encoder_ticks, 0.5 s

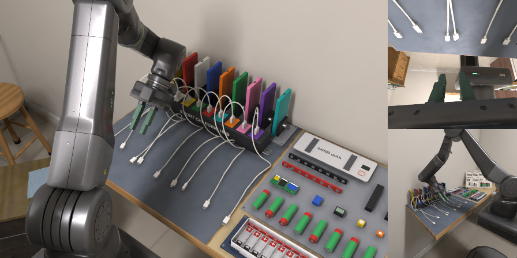R joints -27 54 76 18 95 11, 410 189 120, -74 -4 -67, 13 -99 -9, 23. Torso joints 528. Base. Camera -119 -424 836, 58 46 -67, 60 -80 -2
1737,2658,2916,2251,3133,2178,23,528,0,0,2048

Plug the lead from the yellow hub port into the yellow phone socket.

1728,2758,2906,2298,3113,2247,23,528,0,0,2048
